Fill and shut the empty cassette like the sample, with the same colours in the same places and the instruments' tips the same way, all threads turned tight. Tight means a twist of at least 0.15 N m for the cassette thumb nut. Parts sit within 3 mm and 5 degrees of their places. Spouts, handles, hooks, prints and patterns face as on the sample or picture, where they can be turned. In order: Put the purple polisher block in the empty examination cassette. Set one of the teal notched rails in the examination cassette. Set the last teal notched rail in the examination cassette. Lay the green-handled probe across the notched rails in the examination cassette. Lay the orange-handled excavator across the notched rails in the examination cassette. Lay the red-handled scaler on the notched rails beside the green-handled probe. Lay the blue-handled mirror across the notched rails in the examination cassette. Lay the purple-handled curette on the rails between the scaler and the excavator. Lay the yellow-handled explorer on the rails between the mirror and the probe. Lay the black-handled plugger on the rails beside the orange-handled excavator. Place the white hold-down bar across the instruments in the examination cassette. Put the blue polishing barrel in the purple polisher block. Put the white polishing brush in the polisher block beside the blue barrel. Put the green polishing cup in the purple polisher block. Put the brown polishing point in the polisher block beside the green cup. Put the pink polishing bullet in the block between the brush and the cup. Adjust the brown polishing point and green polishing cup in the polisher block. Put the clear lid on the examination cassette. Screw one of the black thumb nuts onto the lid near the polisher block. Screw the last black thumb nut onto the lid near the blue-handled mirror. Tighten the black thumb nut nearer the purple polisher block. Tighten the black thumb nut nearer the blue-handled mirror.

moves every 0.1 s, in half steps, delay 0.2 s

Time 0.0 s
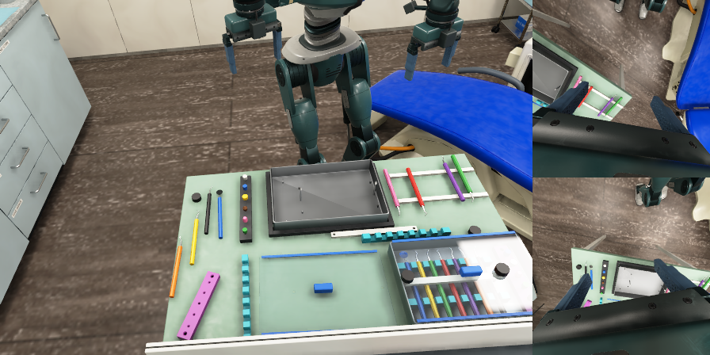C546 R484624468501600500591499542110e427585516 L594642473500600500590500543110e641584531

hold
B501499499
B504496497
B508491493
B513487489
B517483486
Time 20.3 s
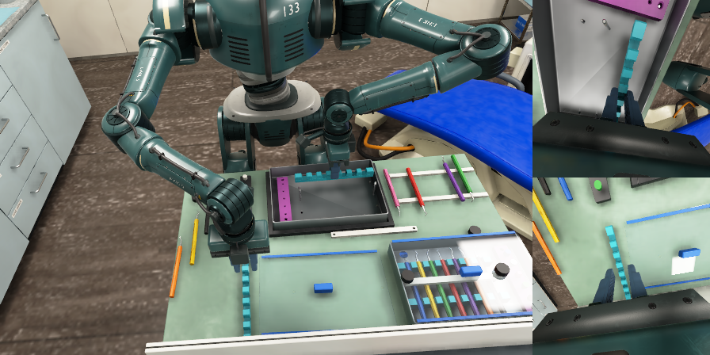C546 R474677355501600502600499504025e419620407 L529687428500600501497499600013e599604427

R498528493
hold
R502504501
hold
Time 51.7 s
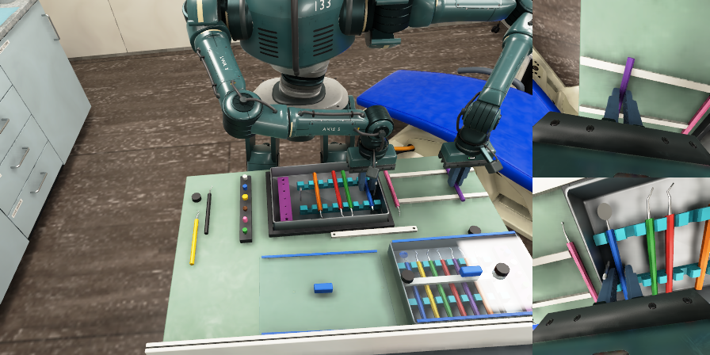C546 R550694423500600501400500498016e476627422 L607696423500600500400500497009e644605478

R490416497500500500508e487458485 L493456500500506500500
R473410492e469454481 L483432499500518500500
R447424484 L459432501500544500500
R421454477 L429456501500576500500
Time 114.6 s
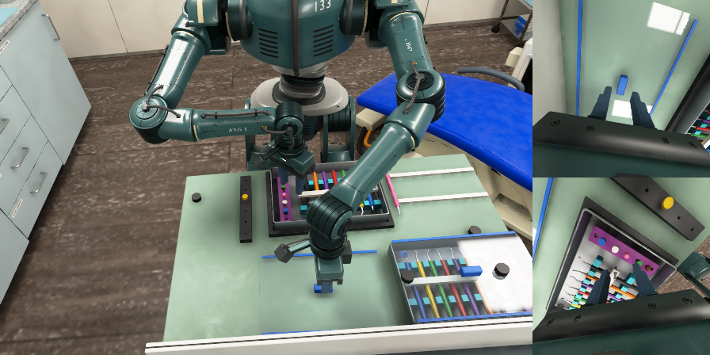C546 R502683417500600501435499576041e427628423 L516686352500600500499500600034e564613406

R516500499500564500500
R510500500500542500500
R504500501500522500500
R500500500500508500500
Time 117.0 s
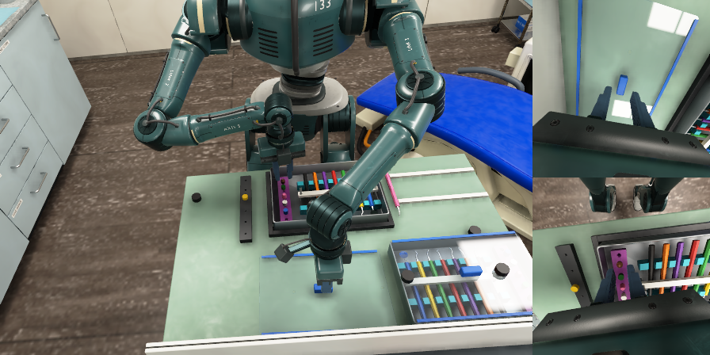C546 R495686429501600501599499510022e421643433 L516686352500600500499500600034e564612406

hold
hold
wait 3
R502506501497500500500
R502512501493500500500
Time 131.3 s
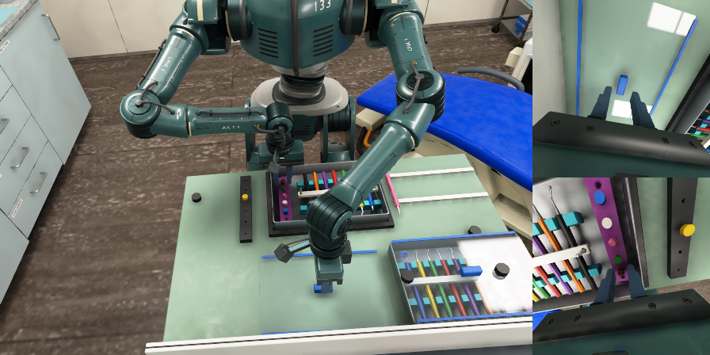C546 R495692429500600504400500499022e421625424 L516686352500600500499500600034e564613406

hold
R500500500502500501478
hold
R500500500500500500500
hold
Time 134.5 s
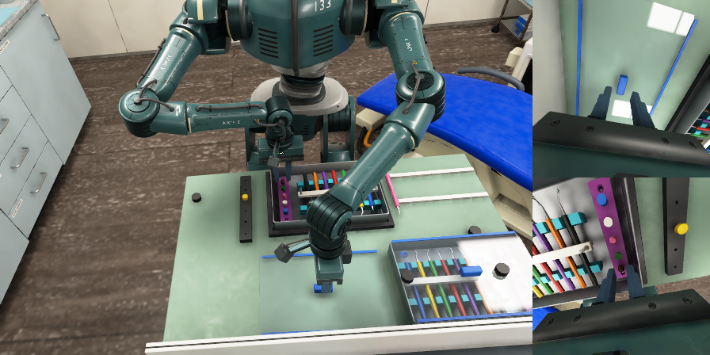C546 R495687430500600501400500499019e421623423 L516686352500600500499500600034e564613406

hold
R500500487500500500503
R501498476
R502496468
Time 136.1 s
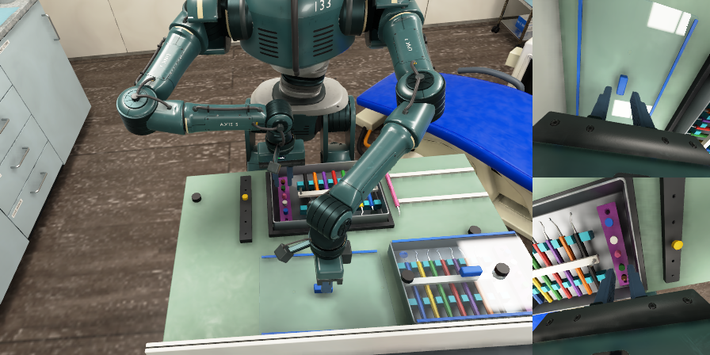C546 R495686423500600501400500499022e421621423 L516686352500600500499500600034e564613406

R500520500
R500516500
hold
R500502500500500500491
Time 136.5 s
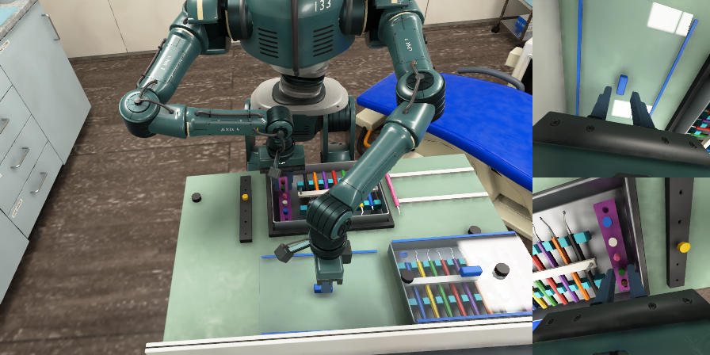C546 R495691423500600501400500499022e421624424 L516686352500600500499500600034e564613406

hold
hold
hold
hold
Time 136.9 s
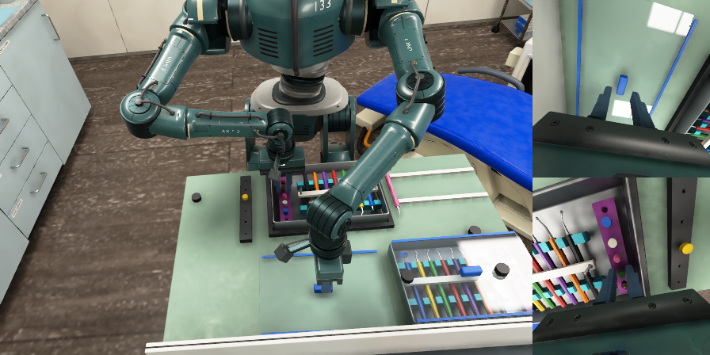C546 R495692423500600501400500499013e421624424 L516686352500600500499500600034e564613406

hold
hold
hold
hold
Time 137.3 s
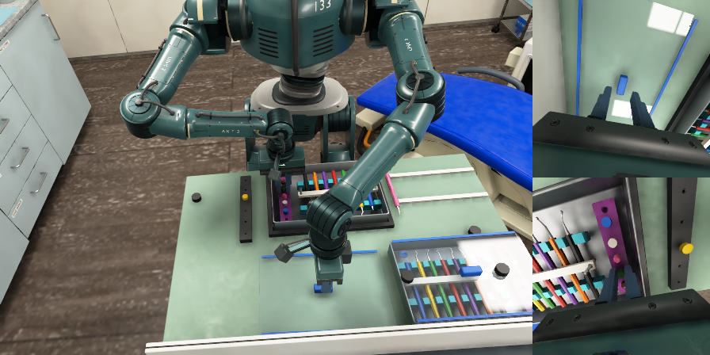C546 R495692423500600501400500499013e421624424 L516686352500600500499500600034e564613406

hold
R500500500500500500506
hold
hold
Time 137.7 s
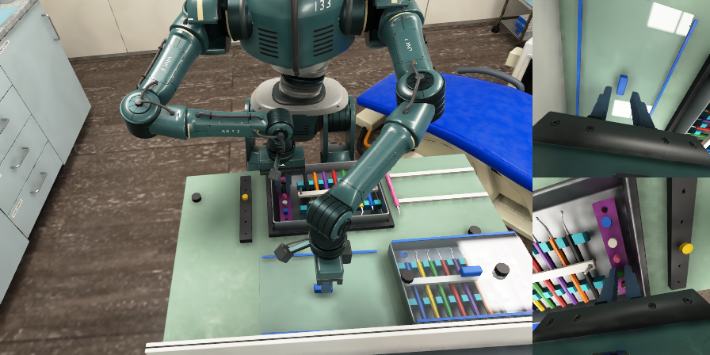C546 R495692423500600501400500499013e421624424 L516686352500600500499500600034e564613406

hold
hold
R500490500
R500478500500502500521
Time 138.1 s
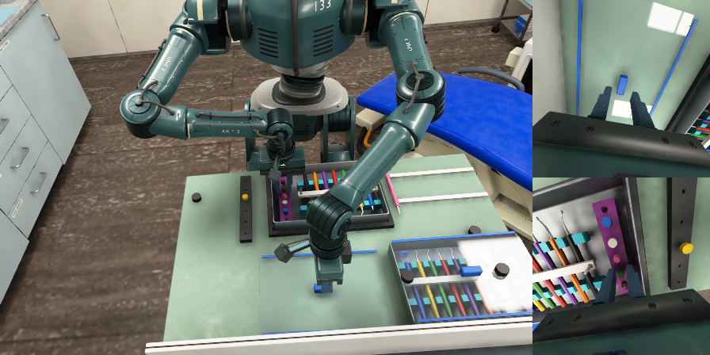C546 R495692423500600501400500499019e421624424 L516686352500600500499500600034e564613406

R504464498500516500500
R508456496500534500500
R515470491500560500500e513492493
R520488487500582500500e518504493
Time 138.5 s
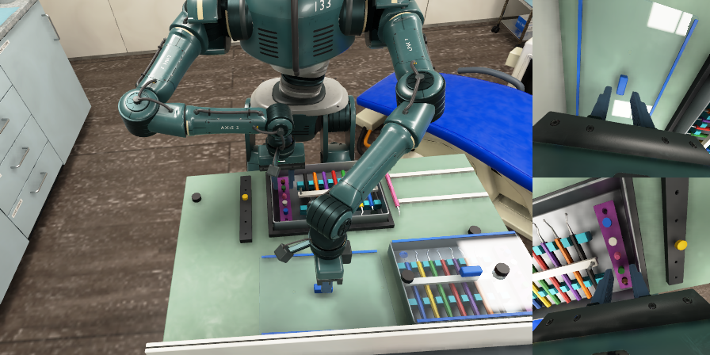C546 R496687423500600501400500504033e421622423 L516686352500600500499500600034e564613406

R523498487500592500500
R523500487500594500500
R523500487500594500500
R523500487500592500500
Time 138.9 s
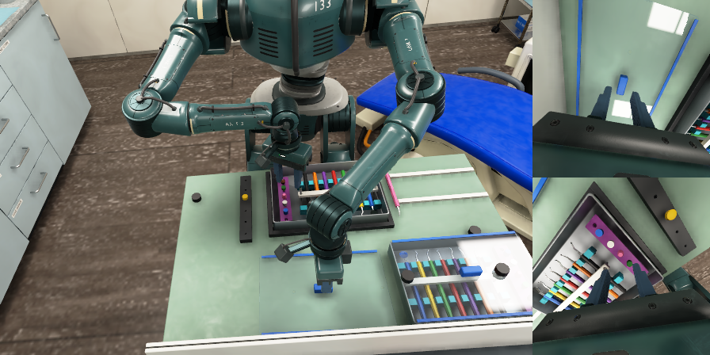C546 R500683421500600501417500556040e425623422 L516686352500600500499500600034e564612406

R520500487500586500500
R517500491500574500500
R512500494500552500500
R507500498500532500500
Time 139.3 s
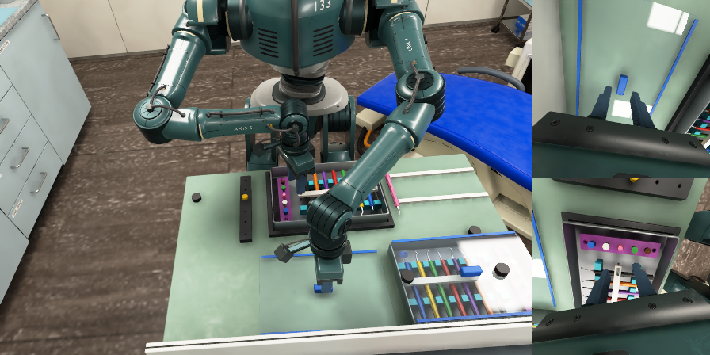C546 R504683418500600501471499596040e429628422 L516686352500600500499500600034e564612406

R504500498500514500500
R501500498500504500500
hold
hold
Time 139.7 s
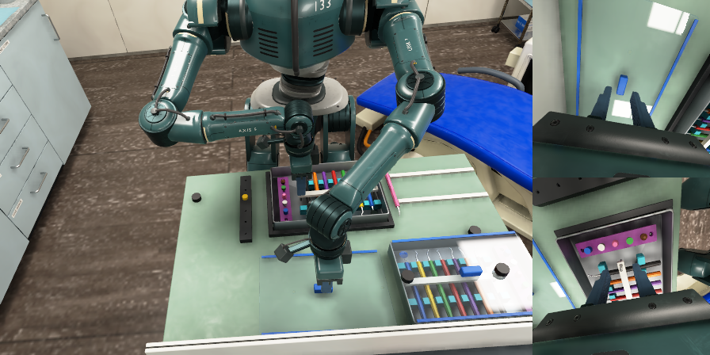C546 R506683417501600501498499600040e431630422 L516686352500600500499500600034e564612406

hold
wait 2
R498500503500510500482e498496499
R494500508500526500500e493500502
R489502514500550500500e488510509
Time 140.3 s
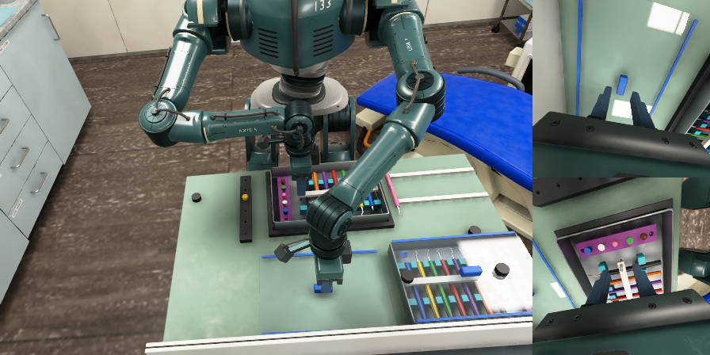C546 R506683417501600501499499600040e431630422 L516686352500600500499500600034e564612406

R483506519500570500500
R478506526500586500500
R476506527502596501500
R476508527500600500500
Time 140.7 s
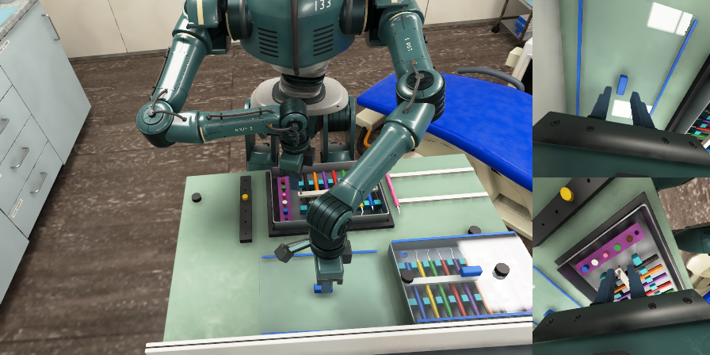C546 R503684420501600501540499591022e429632424 L516686352500600500499500600034e564612406

R476508527500600500500
R476506527502592501500
R480504523502580501500e484522521
R486504515500560500500e489514514
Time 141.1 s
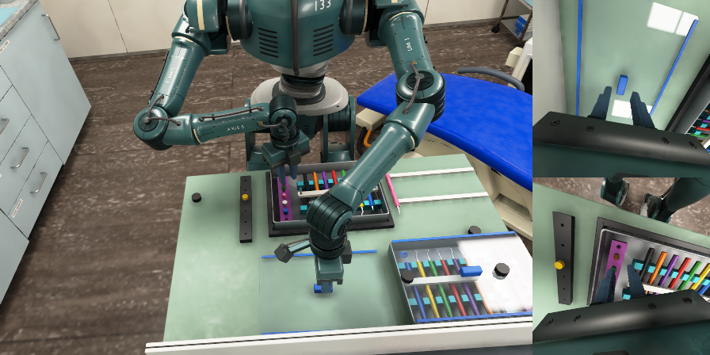C546 R498685426501600501592499540022e424639429 L516686352500600500499500600034e564612406

R491504511500538500500
hold
R499500502500504500500
hold
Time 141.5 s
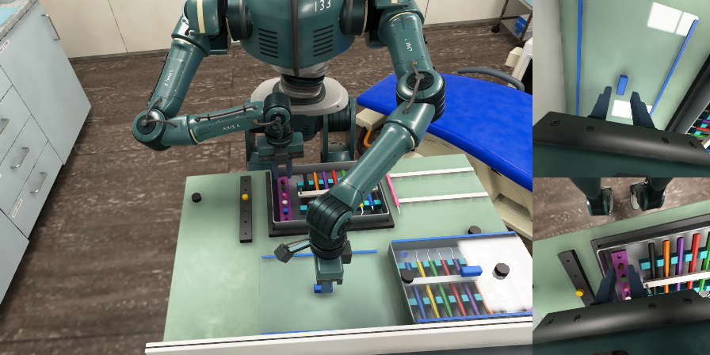C546 R495686430501600501600499503022e421643433 L516686352500600500499500600034e564613406

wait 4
R501506498502500501500
R501514498504500501500
R500520500506500499500
R500522500504500501500
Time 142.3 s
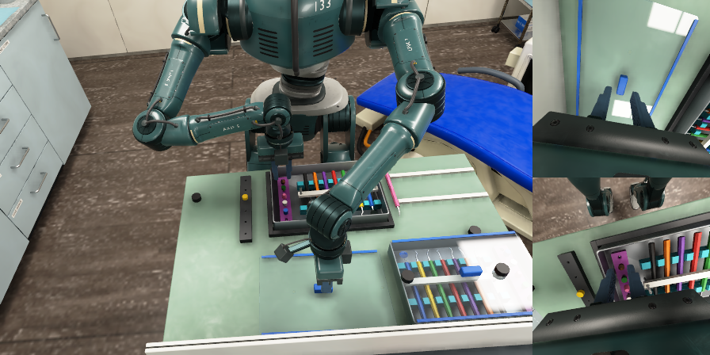C546 R495687429500600502600500502022e421643433 L516686352500600500499500600034e564612406

R500520500
R500514500
R500508500
hold
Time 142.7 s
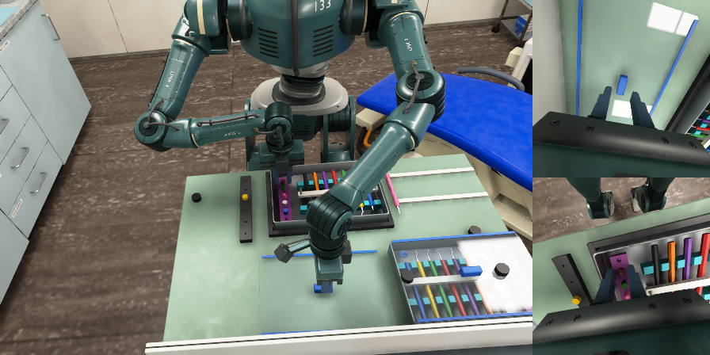C546 R495691429500600504600500502022e421645434 L516686352500600500499500600034e564613406

hold
hold
R500500500500500500478
hold
hold
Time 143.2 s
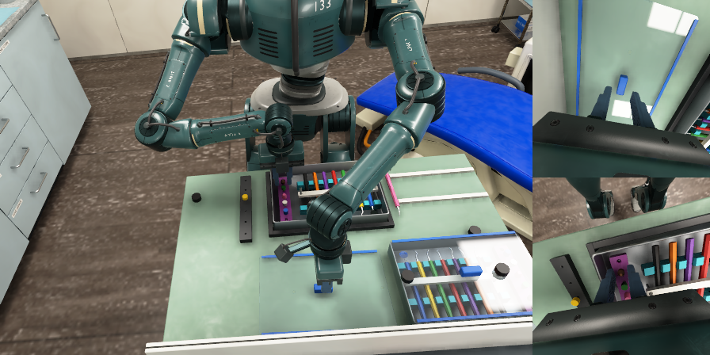C546 R495692429500600504600500502022e421645435 L516686352500600500499500600034e564613406

hold
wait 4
R500500500498500499500
R500500500496500499500
R499500502496500499500
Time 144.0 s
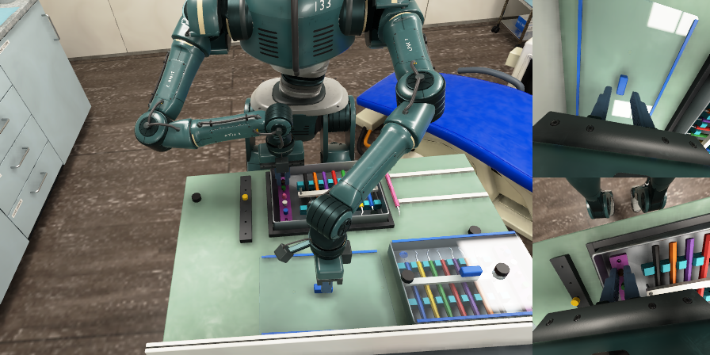C546 R495692429500600504600500502010e421645435 L516686352500600500499500600034e564613406

R500500500496500499500
R502500501497500500500
hold
R500500500500500500510
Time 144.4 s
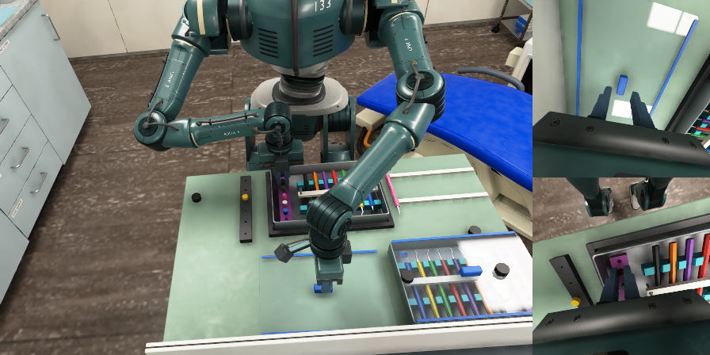C546 R495692430501600501600499502010e420645435 L516686352500600500499500600034e564613406

R498500499500500500503
hold
hold
hold
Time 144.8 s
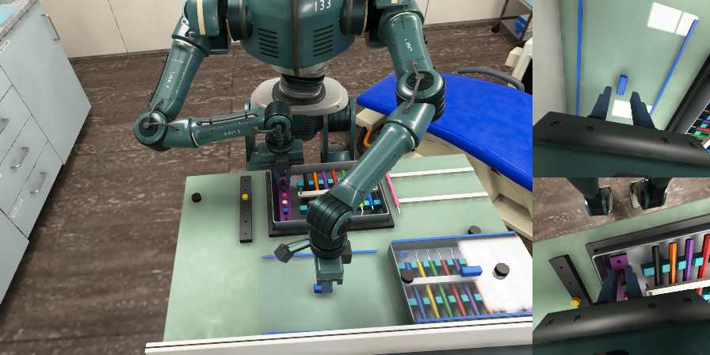C546 R495692430500600501600500502019e421645435 L516686352500600500499500600034e564613406

hold
R500500500500500500506
hold
hold
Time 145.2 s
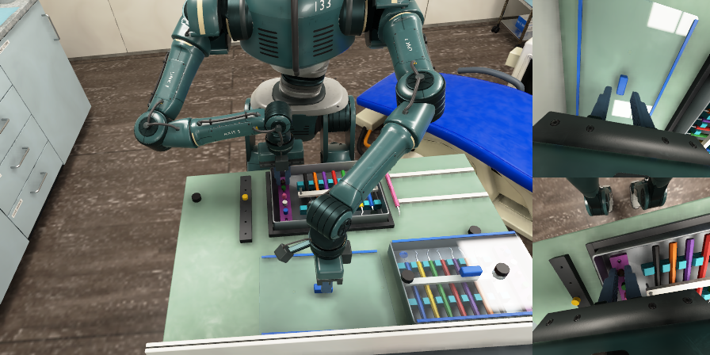C546 R495692430500600501600500502013e420645435 L516686352500600500499500600034e564613406

hold
R500494500
R500484500
R504470498500492500521
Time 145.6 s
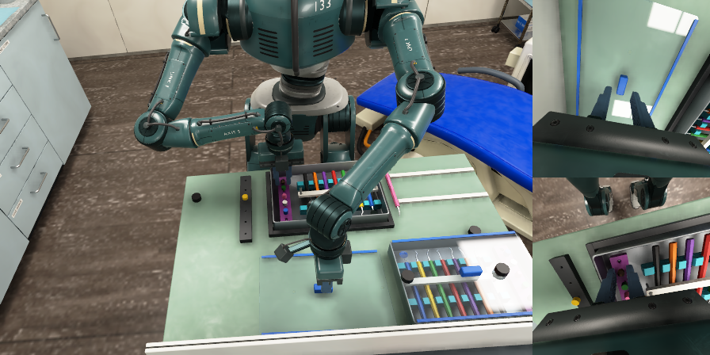C546 R495692430500600501600500502019e420645435 L516686352500600500499500600034e564613406

R506458495500478500500
R511462486500454500500
R519480479500426500500
R522494474500410500500
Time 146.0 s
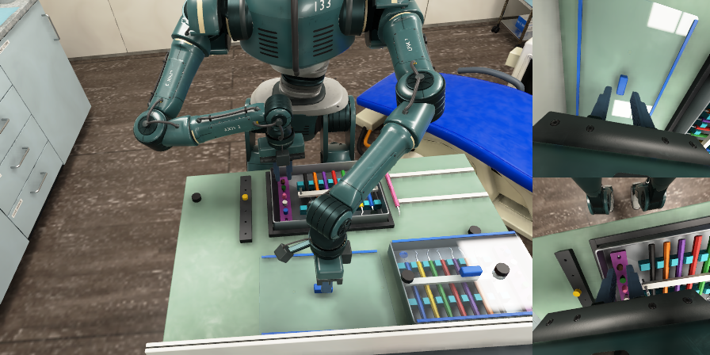C546 R496686429500600501600500510019e421643433 L516686352500600500499500600034e564613406

R522500474500406500500
R522500474500406500500
R522500474500406500500
R521498473500410500500
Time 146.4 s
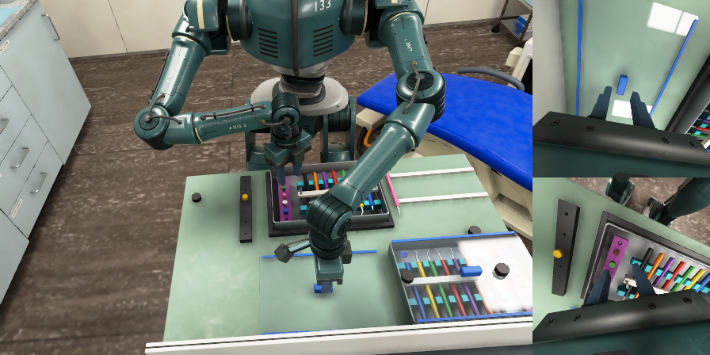C546 R500683424500600501575499566040e425636427 L516686352500600500499500600034e564613406

R518498476500420500500
R515500484500438500500
R511500489500458500500
R505500494500476500500
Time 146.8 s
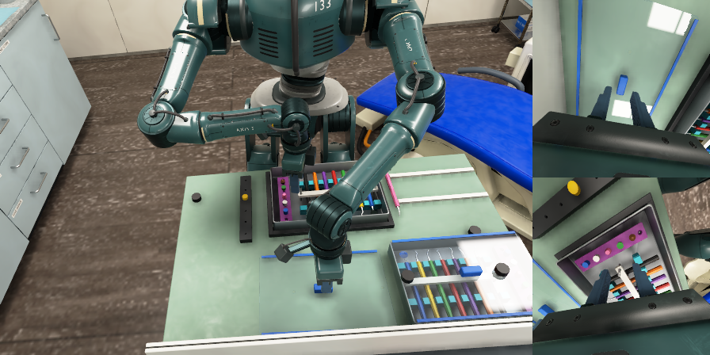C546 R505683419500600501519499598040e430631423 L516686352500600500499500600034e564612406

hold
hold
hold
hold
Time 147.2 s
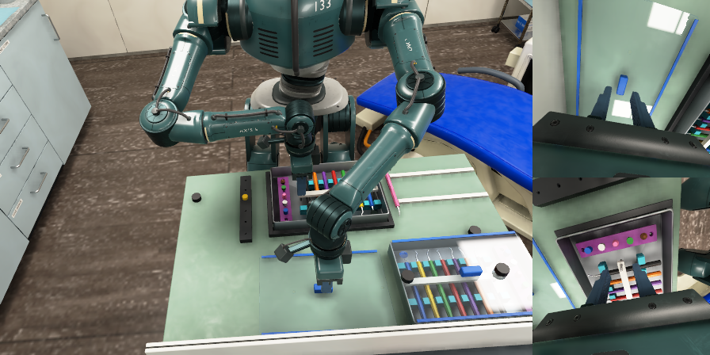C546 R506683417500600501498499600040e431630422 L516686352500600500499500600034e564613406

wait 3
R498500503501488498482
R494502508501474498500e491486498
R487504513500452500500e488484499
R483504519500428500500
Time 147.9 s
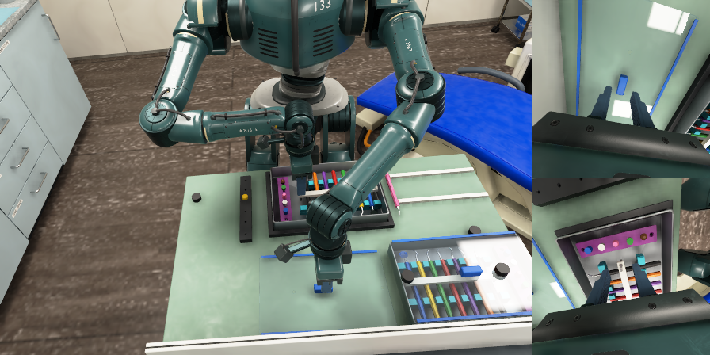C546 R506683417500600501495499600036e431629422 L516686352500600500499500600034e564613406

R480506525498412499500
R476506527500404500500
R476506527500400500500
R476506527500402500500
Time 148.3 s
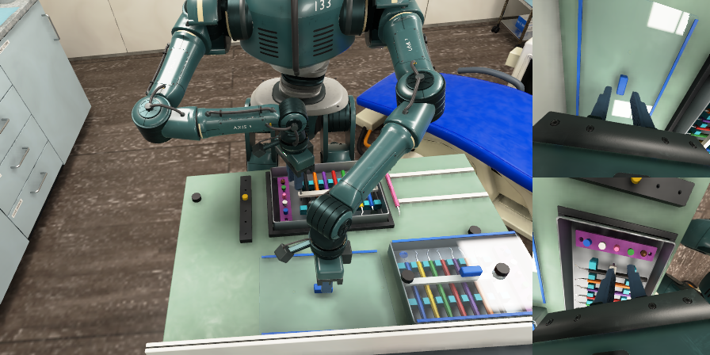C546 R503684421501600501448500586023e427626422 L516686352500600500499500600034e564612406

R478506526500408500500
R480504523500418500500
R488502516500442500500
R493502510500464500500
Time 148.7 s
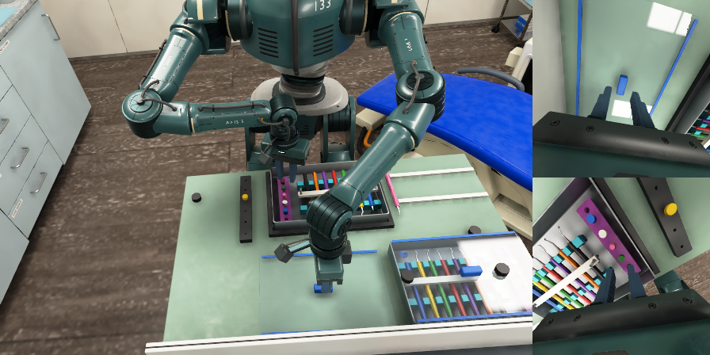C546 R497685427500600501404500529022e423623423 L516686352500600500499500600034e564612406

R496502505500484500500
hold
hold
hold
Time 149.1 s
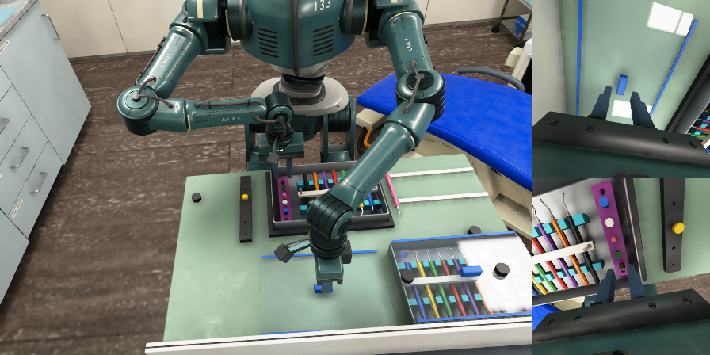C546 R495686430500600500400500499022e421621423 L516686352500600500499500600034e564612406

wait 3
R500506500503500500500
R498514499504500501500
R498520499504500501500
R500522500
R500520500
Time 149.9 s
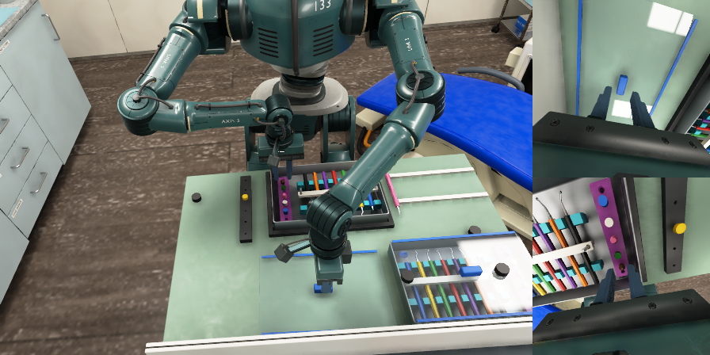C546 R495687429500600502400500499022e421622423 L516686352500600500499500600034e564612406

R500516500
hold
hold
R500500500
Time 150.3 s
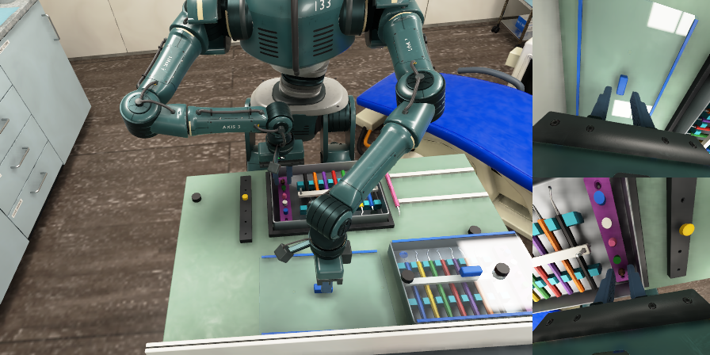C546 R495691429500600503400500499022e421624424 L516686352500600500499500600034e564612406

hold
R500500500501500498478
hold
hold
hold
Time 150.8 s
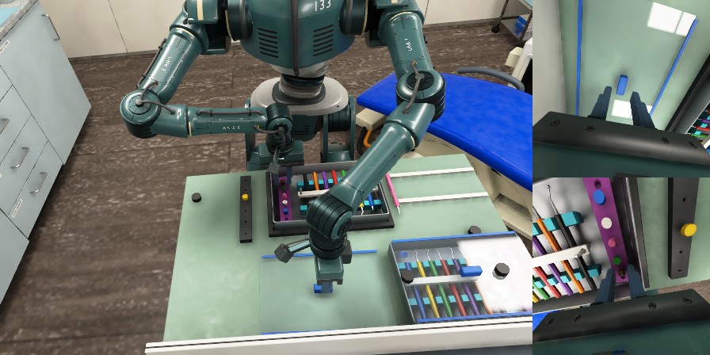C546 R495692429500600504400501499017e421624424 L516686352500600500499500600034e564612406

hold
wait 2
R500500500499500502500
hold
R500500500497500500500
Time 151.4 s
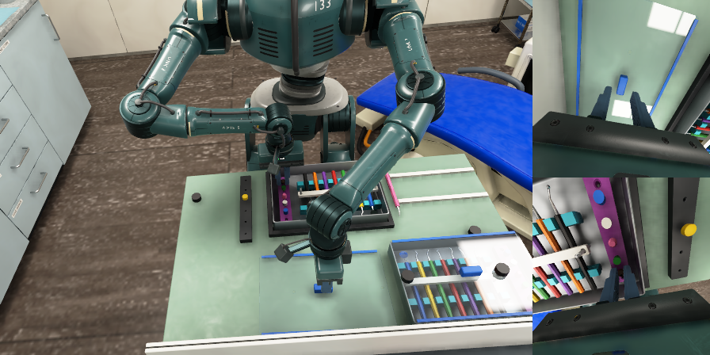C546 R495692429500600504400501499010e421624424 L516686352500600500499500600034e564612406

hold
R500500500497500500500
hold
hold
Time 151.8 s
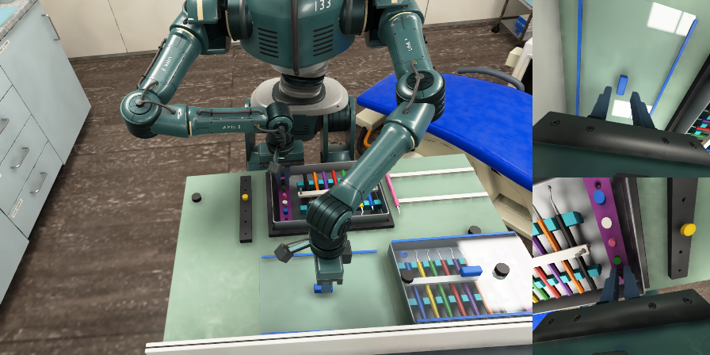C546 R495692429500600502400500499010e421624424 L516686352500600500499500600034e564612406

R500500500498500499510
R500500500498500499503
R499500502500500500500
hold
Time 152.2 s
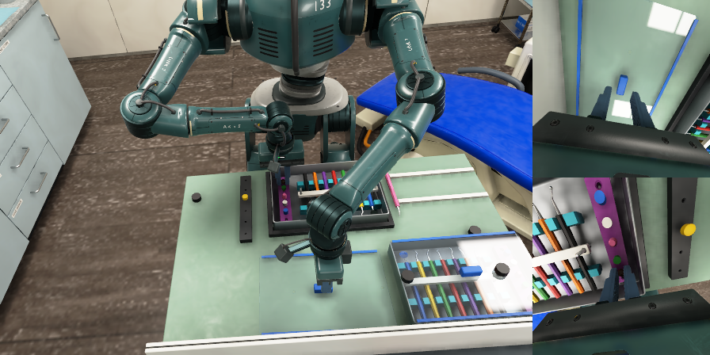C546 R495692429500600501400500499015e421624424 L516686352500600500499500600034e564612406

R500500500
hold
R500500500500500500506
hold
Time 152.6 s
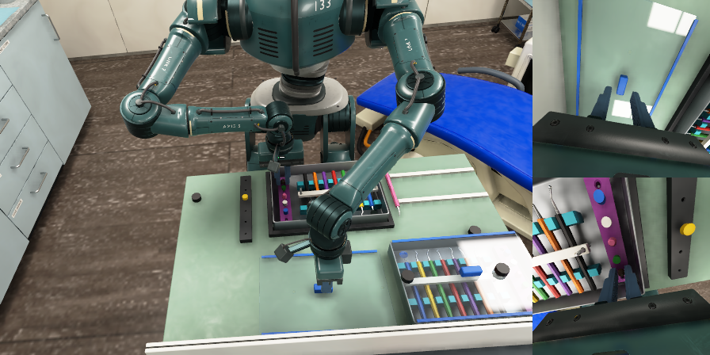C546 R495692430500600501400500499013e421624424 L516686352500600500499500600034e564612406

hold
hold
hold
R500490500
R501478498500502500521
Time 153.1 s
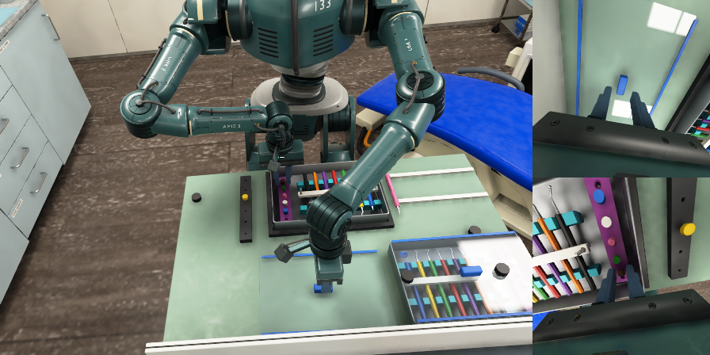C546 R495692430500600501400500499019e421624424 L516686352500600500499500600034e564612406

R505464494500516500500
R507456490500534500500
R515468484500560500500
R520488477500582500500e518504493
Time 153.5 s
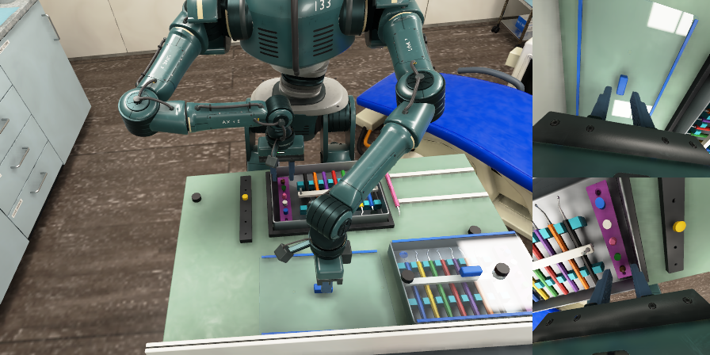C546 R496686429500600501400500507038e421622423 L516686352500600500499500600034e564612406

R522500474502592501500
R524500473500594500500
R524500473500594500500
R522500474500592500500
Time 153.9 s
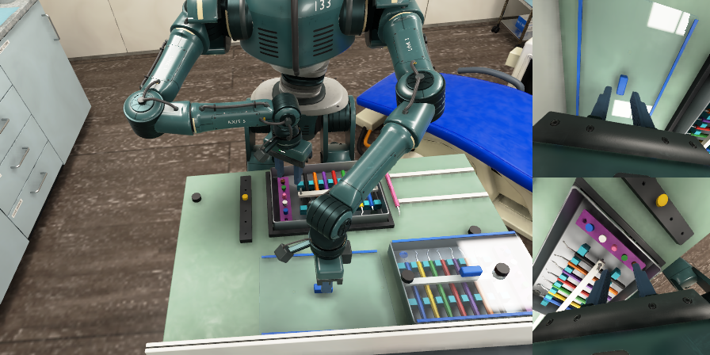C546 R500683424500600501423499563040e425623422 L516686352500600500499500600034e564612406

R520500477500584500500
R517500481500572500500
R512500484499552502500
R507500490499532502500
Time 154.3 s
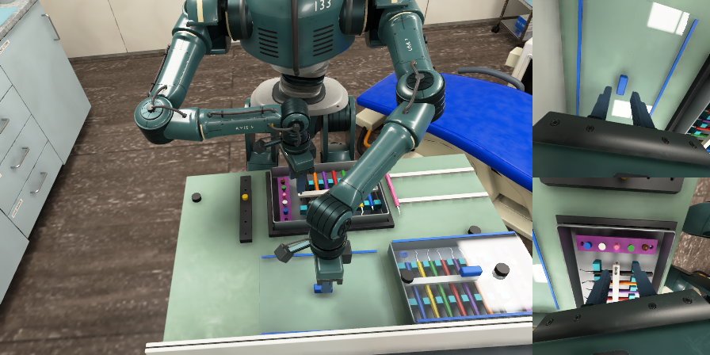C546 R505683419501600501477499597040e429627422 L516686352500600500499500600034e564612406

R502500497500516500500
hold
hold
hold
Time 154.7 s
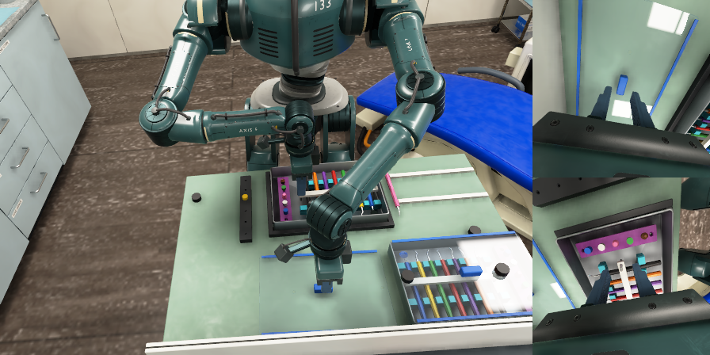C546 R506683417500600501499499600040e431629422 L516686352500600500499500600034e564612406

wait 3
R498500503500488500482
R495502506500474500500
R489504514500452500500
R483504519500430500500
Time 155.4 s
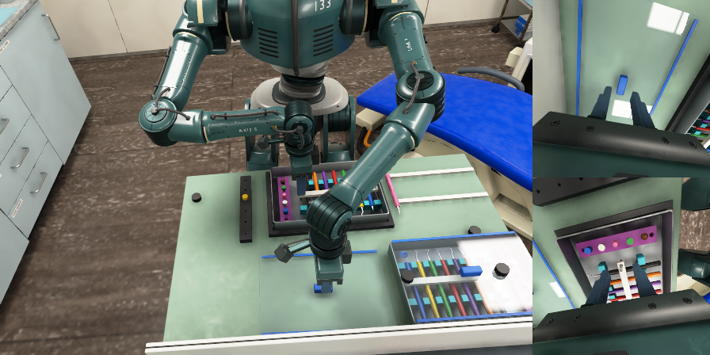C546 R506683417500600501495499600037e431629422 L516686352500600500499500600034e564612406

R479504524500412500500e477478500
R476506527500404500500e477476500
R476506527500400500500
R476506527500400500500
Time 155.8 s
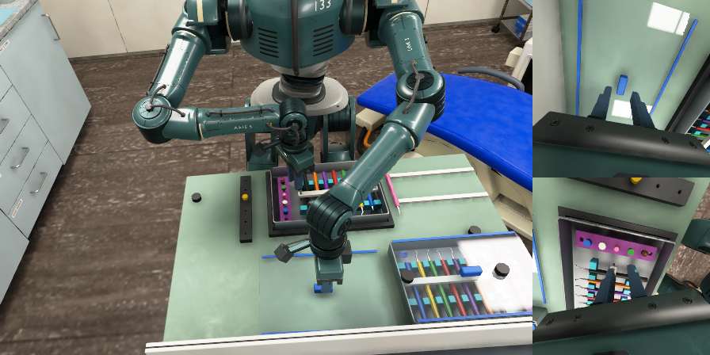C546 R503684421500600501448499586022e428626422 L516686352500600500499500600034e564612406

R479506527501408498500
R480506523500420500500
R486504515500442500500
R493502510500464500500
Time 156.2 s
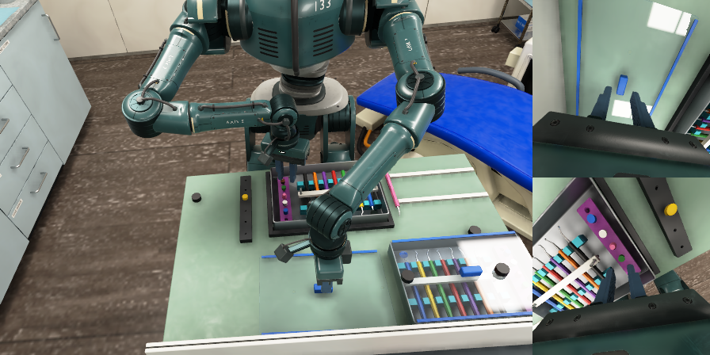C546 R498685427500600501404500530022e423622423 L516686352500600500499500600034e564612406

R496500505500482500500
R499500502
hold
hold
